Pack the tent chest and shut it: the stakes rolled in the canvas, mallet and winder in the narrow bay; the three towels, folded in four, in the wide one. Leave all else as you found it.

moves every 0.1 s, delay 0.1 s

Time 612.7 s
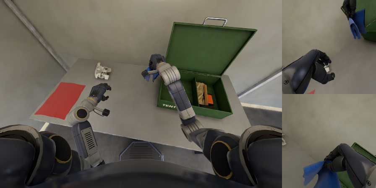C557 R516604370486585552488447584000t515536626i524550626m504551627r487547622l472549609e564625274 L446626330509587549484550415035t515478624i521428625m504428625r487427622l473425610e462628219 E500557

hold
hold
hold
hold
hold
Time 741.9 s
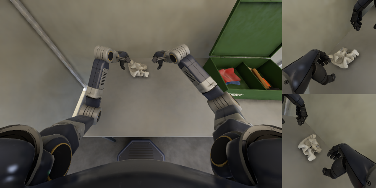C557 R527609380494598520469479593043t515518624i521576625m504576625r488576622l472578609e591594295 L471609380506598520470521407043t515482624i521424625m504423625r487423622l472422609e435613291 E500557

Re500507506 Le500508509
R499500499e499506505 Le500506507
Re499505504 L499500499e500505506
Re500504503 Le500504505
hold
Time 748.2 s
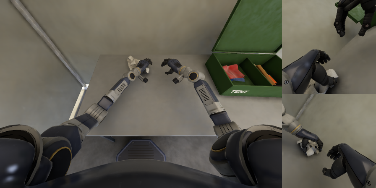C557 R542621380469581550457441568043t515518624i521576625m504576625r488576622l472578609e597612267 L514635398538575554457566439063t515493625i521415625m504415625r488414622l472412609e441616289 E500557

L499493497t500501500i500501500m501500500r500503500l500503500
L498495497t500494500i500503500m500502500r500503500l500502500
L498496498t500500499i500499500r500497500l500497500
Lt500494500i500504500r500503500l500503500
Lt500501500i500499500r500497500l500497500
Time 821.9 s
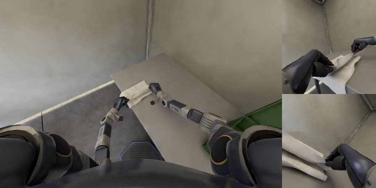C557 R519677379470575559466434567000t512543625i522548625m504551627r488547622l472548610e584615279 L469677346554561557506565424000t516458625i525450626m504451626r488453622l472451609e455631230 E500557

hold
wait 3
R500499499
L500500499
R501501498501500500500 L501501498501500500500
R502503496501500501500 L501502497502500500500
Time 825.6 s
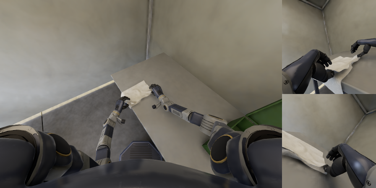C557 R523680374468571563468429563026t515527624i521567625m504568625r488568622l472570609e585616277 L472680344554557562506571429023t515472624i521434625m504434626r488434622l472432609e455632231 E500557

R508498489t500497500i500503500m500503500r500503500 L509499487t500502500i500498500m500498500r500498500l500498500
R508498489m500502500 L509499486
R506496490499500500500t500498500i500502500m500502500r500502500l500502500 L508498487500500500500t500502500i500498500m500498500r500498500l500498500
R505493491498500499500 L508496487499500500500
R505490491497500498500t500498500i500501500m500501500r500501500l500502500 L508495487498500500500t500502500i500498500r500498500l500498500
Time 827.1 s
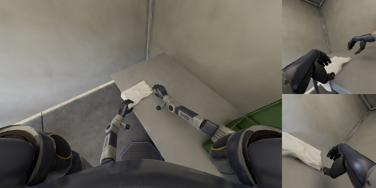C557 R529671365472577557465437569036t515521624i521573625m504573625r487573622l472576609e595616262 L481674332551563558504566425033t515477624i521429625m504429626r487428622l472426609e467626217 E500557

L499500500e490503498
R498496499499500500500t500498500i500501500m500501500r500501500l500501500 L500496500499500501500t500502500i500499500m500498500r500499500l500499500e491501495
R498486496497500499500 L503485498496500505500
R498478492496500498500t500498500i500502500m500502500r500502500l500502500 L504475496495500508500t500503500i500498500m500497500r500498500l500497500
R497474491496500498500 L504472495496499508500i500498500
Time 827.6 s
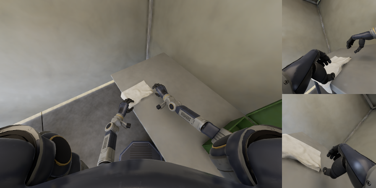C557 R529666363473580553464440572039t515520624i521574625m504574625r487574622l472577609e593619255 L482668331547569555500562422037t515479624i521427625m504427626r487427622l472425609e463625212 E500557

R496474491497500498500t500498500i500502500m500502500r500502500l500502500 L503472497497500508500t500503500i500497500m500498500r500497500l500497500
R495476491e470519474 L502473501499501508500i500498500
R494476490t500498500i500502500m500502500r500502500l500502500e471515477 L501473505500501508500t500502500i500498500m500498500r500498500l500498500
R491475488500501500500e469513478 L502473507500502508500
R489474485t501498500i500502500m500502500r500502500e468511479 L502471509501502509500t500502500i500498500m500498500r500498500l500498500
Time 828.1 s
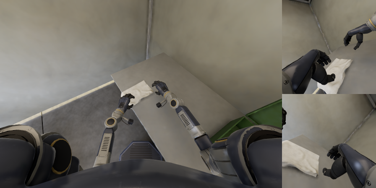C557 R526653358474582551464443573044t514517624i521576625m504577625r487577622l472579609e577628241 L483654333536577553489560420043t515482624i521424625m504424626r487424622l472422609e459624209 E500557

R487473484501501500500e475507483 L502471511501503509500
R486472483501502500500t500498500l501502500e487503488 L502472512502503508500t500502500i500498500m500498500r500498500l500498500
R484474483500502500500i500501500r500501500e497500491 L501473513502503508500
R484476484500502501500i500501500m500501500r500501500e500499494 L501474514502504508500t501502500i500498500m500498499r500498500l500498500
R485478485500502501500e501499496 L501477513502503507500i500499500
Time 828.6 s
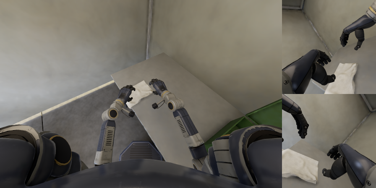C557 R519640351476581553466442574047t515515624i521578625m504578625r487579622l473581609e570630235 L483640339527580553477559423047t514484624i521422625m504422626r487422622l472419609e461627216 E500557

R487481486501502500500t500499500i500501500m500501500r500501500e502499498 L501481511502503505500i500499500
R490485488e504499499 L500484509502503504500t500501500
R493490491e504499501 L500488507501502503500
R496495495500500500500e502500501
Re500500501
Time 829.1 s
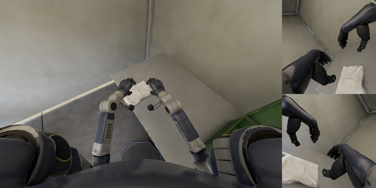C557 R514632345477581554468441574049t515515624i521579625m504579625r487579622l473581609e572630234 L484632345523581554468558425049t515485624i521421625m504421625r487421622l472418609e456631226 E500557

hold
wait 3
R499500499
hold
hold
R500500499
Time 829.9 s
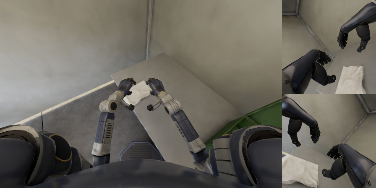C557 R514632345477581554468441574049t515515624i521579625m504579625r487579622l473581609e572630234 L484632345523581554468558425049t515485624i521421625m504421625r487421622l472418609e455631226 E500557

B500503498
B499509493
B498516487
B498522481
B497528476
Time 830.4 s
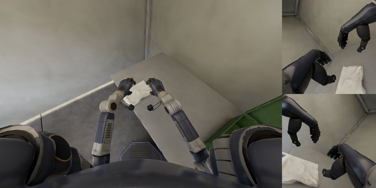C557 R513632345477581554468441574049t515515624i521579625m504579625r487579622l473581609e571630234 L483632345523581554468558425049t515485624i521421625m504421625r487421622l472418609e454631226 E500557

B497535472
B497541467
B496546462
B496550457
B496555454
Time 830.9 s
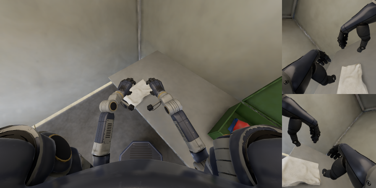C557 R513632345477581554468441574049t515515624i521579625m504579625r487579622l473581609e571630234 L483632345523581554468558425049t515485624i521421625m504421625r487421622l472418609e455631226 E500557

B496560451
B496563448
B496566445
B495568443
B495570442
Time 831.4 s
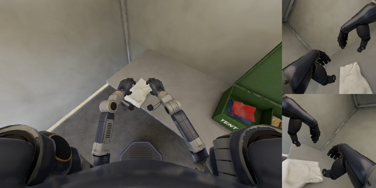C557 R514632345477581554468441574049t515515624i521579625m504579625r487579622l473581609e575630236 L483632345523581554468558425049t515485624i521421625m504421625r487421622l472418609e459631226 E500557

B496571441
B496572440
B496572440
B496571441
B496569443
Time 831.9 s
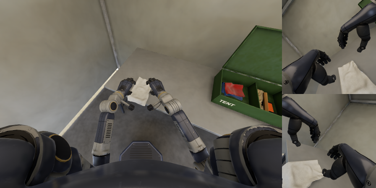C557 R514632345477581554468441574049t515515624i521579625m504579625r487579622l473581609e572630234 L484632345523581554468559425049t515485624i521421625m504421625r487421622l472418609e455631227 E500557

B495567445
B495564447
B496561449
B496557452
B496553456
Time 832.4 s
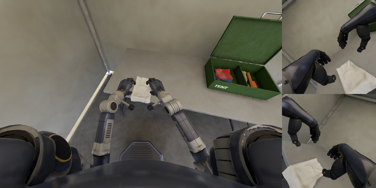C557 R514632345477581554468441574049t515515624i521579625m504579625r487579622l473581609e572630234 L484632345523581554468559425049t515485624i521421625m504421625r487421622l472418609e456631227 E500557

B496548460
B497543464
B497538468
B497532474
B497525479
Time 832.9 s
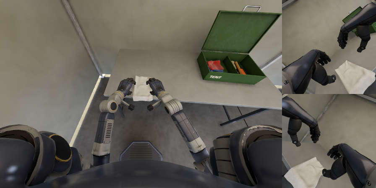C557 R514632345477581554468441574049t515515624i521579625m504579625r487579622l473581609e574630235 L484632345523581554468559425049t515485624i521421625m504421625r487421622l472418609e457631226 E500557

B498518484
B499512490
B500506496
hold
hold
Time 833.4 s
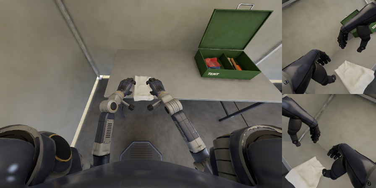C557 R514632345477581554468441574049t515515624i521579625m504579625r487579622l473581609e572630234 L484632345523581554468558425049t515485624i521421625m504421625r487421622l472418609e456631226 E500557

hold
hold
hold
hold
hold
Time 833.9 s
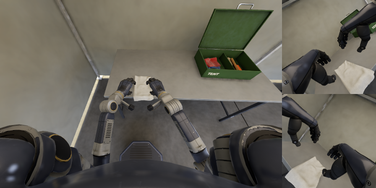C557 R514632345477581554468441574049t515515624i521579625m504579625r487579622l473581609e572630234 L484632345523581554468558425049t515485624i521421625m504421625r487421622l472418609e455631226 E500557

hold
R500500499 L500500499
R500504499e500505500 L500504499e500505500
R500510499e500511500 L500510499e500511500
R500516499e499517500 L500516499e499517500
R500521499e500519500 L499521499e500520499
R499525499e502520499 L499525499e501520498
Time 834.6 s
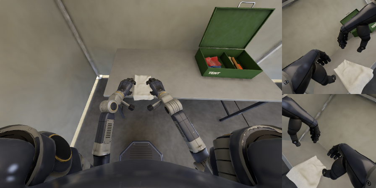C557 R514633345477581554468441574049t515515624i521579625m504579625r487579622l473581609e572631234 L484632345523581554468558425049t515485624i521421625m504421625r487421622l472418609e455632226 E500557

R499523498e502520500 L500523499e501520499
R500521498e501520500 L500521499e500520500
R500519499e500520500 L499519499e499520500
R499519499e499520500 L499519499e500520500
R499519499e499520500 L499519499e500520500
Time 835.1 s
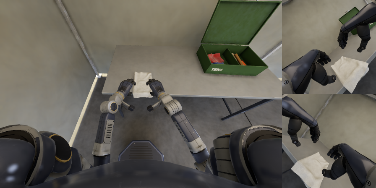C557 R514634345477581554468441574049t515515624i521579625m504579625r487579622l473581609e573630234 L484634345523581554468559425049t515485624i521421625m504421625r487421622l472418609e456632225 E500557

R500519499e500520500 L500519499e500520501
R500519499e500520500 L500519499e499520501
R500519499e500520500 L500519499e499520501
R500519499e500520500 L500519499e500520501
R500519499e500520500 L499519499e500520500
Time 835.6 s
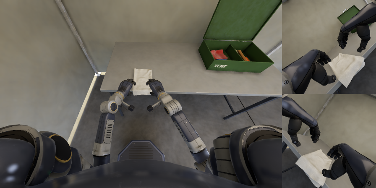C557 R514634345477581554468441574049t515515624i521579625m504579625r487579622l473581609e573630234 L484634345523581554468558425049t515485624i521421625m504421625r487421622l472418609e456632225 E500557

R499519499e500520500 L499519499e500520500
R499519499e499520500 L500519499e500520501
R500519499e499520500 L500519499e500520501
R500516499e499521501 L500516499e499521502
R500511499e497520502 L500511499e498520503
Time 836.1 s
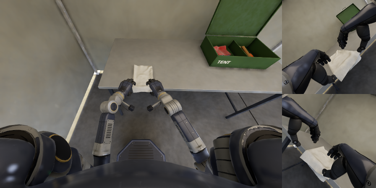C557 R514634345477581554468441574049t515515624i521579625m504579625r487579622l473581609e573630234 L484634345523581554468558425049t515485624i521421625m504421625r487421622l472418609e456632226 E500557

hold
hold
L500500499
hold
hold
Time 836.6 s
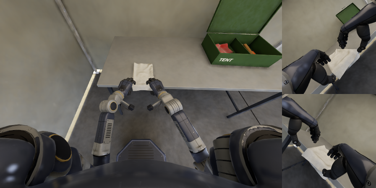C557 R514632345477581554468441574049t515515624i521579625m504579625r487579622l473581609e572630234 L484632345523581554468559425049t515485624i521421625m504421625r487421622l472418609e455631226 E500557

R502505499504501502500t500498500i500503500m500503500r500503500l500503500 L504504499504501498500t500502500i500498500m500498500r500497500l500498500
R503508499507502503500t500496500i500504500m500504500r500504500l500504500e515495492 L507507499508501497500t500504500i500496500m500496500r500496500l500496500
R504509499508502503500t500495500i500505500m500505500r500505500l500504500e515494494 L508508499508501497500t500505500i500495500m500495500r500495500l501497500
R503508499507501503500l500503500e512495495 L506507499507501497500l501497500
R503507500507501503500e510496497 L505507500507501497500
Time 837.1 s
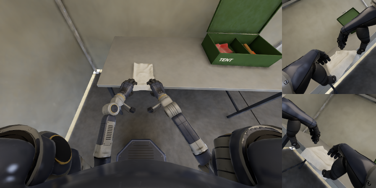C557 R515634346476575561472434570056t515511624i521583625m504583625r487583622l473585609e577628232 L486634345526575560469566431056t515489624i521418625m504417625r487417622l472415609e456630223 E500557

R501507499506500502500e510496499 L504507500506501497500
R499505498e511495503 L502504500504500498500
R498502498501499501500e513495508
R500500499e516494511
Re518493513
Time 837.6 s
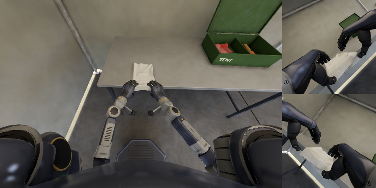C557 R515637346473569567474428564060t515510624i521584625m504584625r487585622l473587609e583625232 L488636346530569566472573437060t515491624i521416625m504416625r487415622l473413609e454629221 E500557

Re520491516
Re521489519
Re522487523
Re523484526
Rl500499500e523481529
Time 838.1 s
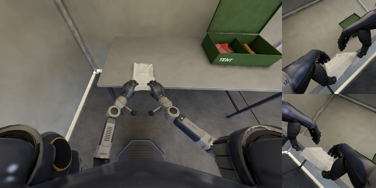C557 R516637346473569567474428564060t515510624i521584625m504584625r487585622l473587609e597618245 L488636346530569566472573437060t515491624i521416625m504416625r487415622l473413609e454629221 E500557

R501502500502501501500t500497500i500503500m500503500r500503500l500502500e514486521 L502501499502501499500t500503500i500497500m500497500r500497500l500497500
R502506500505501502500e502497505 L503505499505501498500
R502508500507501502500 L503508500507501497500t500503500i500497500
R501510500507501502500t500496500i500503500m500503500r500503500l500503499 L503510500507501496500t500504500i500497500m501497501r500497500l500498499
R501512501508501503500 L501512502507500496500t500503500i500497500
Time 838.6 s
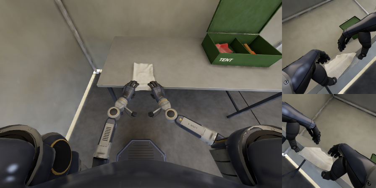C557 R516639346472564572477423559065t515507624i521587625m504587625r487587622l473589609e600615249 L490638346533564570473577442065t515493624i521413625m503413625r487413622l473410609e452629220 E500557

R501514503509500504500t500496500i500503500m500503500r500503500l500503499 L500513503509499496500t500504500i500496500m500496500r500496500l500496499
R501515505509499504500i500503500m500503500r500503500l500503499 L500514504510500496500
R501515506509500503500t500497500i500504500m500504500r500504500l500503499e493504513 L499514505509500496500t500504500i500496500m500496500r500496500l499494498
R501515507508500503500t500497500e490506512 L499513505508500496500
R500513507507500503500t500497500i500503500m501503500r500503500l500502499 L498512505507500497500t500503500m500497500r500497500l500498499
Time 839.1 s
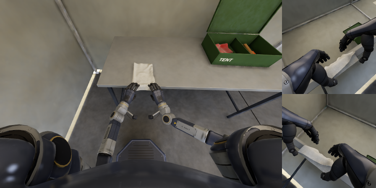C557 R517646349469549581482413546074t515503624i521591625m503591625r487592622l472594608e597616254 L490645348537550578479587455075t515498624i521408626m504408625r487408622l473407608e456630223 E500557

R500510507506500502500 L498510504506500498500i500499500
R500508505504500501500m500501500 L498507503504500498500
hold
L499500500
L500500499
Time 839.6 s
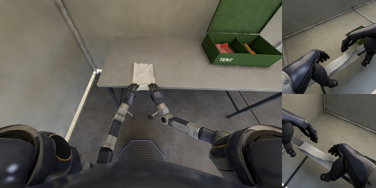C557 R517651352467541585485409538079t514500624i521594625m504594625r487595622l473593608e593618258 L490649351539541583483591463080t515501624i521406626m504405625r487405622l473407608e454631228 E500557

R500500499
R500500500 L500500500
R500500504 L500499504
R500500508 L499500508
R500500512 L499501511
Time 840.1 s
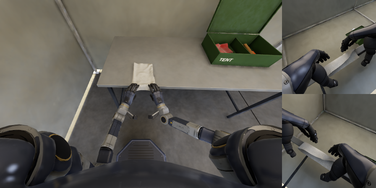C557 R517651354467541585485409538079t514500624i521594625m504594625r487595622l473593608e593618260 L490650352539541583483591463080t515501624i521406626m504405625r487405622l473407608e453632230 E500557

R500500514 L500500513
R500500514 L501500514
R500499513 L500501513
R500499510 L499501510
R501499509 L499500509e494500511
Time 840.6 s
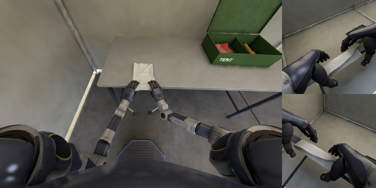C557 R517651361467541585485409538079t514500624i521594625m504594625r487595622l473593608e591618265 L490650359539541582483591463080t515501624i521406626m504405625r487405622l473407608e444633238 E500557

R501499509 L500498509e499500511
R500499509 L502498511e501500513
R500499510 L502498511e503500512
R500499507 L501499508
R500498504 L500497504
